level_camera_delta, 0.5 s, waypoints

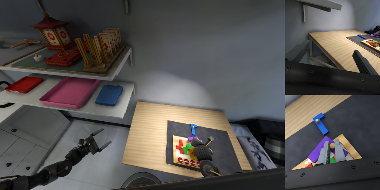R 427 774 267, 41 70 58, 81 0 -59, 13. L -269 723 284, 75 7 66, 66 3 -75, 110. Base. Camera 882, 0 72 70, 100 0 0

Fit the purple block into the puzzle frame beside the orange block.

R515517474500531499495 L500500500 B500500500
